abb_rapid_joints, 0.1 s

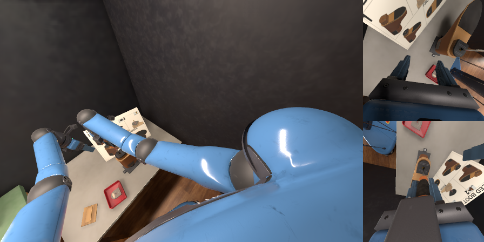R joints -33 55 48 0 -103 -104, 616 128 367, 1 0 -100, 68 73 0, 30. L joints 12 53 39 20 -93 117, 708 274 302, 6 -34 -94, -79 -59 16, 66. Torso joints 844. Base. Camera 96 -40 986, 56 -33 -76, -51 -86 0
T_ROB_R: MoveAbsJ [-32.8,55.4,48.1,-0.4,-103.4,-104.1], vmax, fine, tool0;
T_ROB_R: g_MoveTo 30.0;
T_ROB_L: MoveAbsJ [12.2,52.8,39.2,19.9,-92.7,116.8], vmax, fine, tool0;
T_ROB_L: g_MoveTo 66.3;
Set_torso [843.7];
Set_base [0.0,0.0,0.0];

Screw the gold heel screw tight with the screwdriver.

T_ROB_R: MoveAbsJ [-32.7,55.8,46.7,0.1,-102.7,-76.1], vmax, fine, tool0;
T_ROB_R: g_MoveTo 0.0;
T_ROB_L: MoveAbsJ [12.2,53.2,38.1,19.9,-92.2,116.6], vmax, fine, tool0;
Set_base [0.1,0.0,0.0];
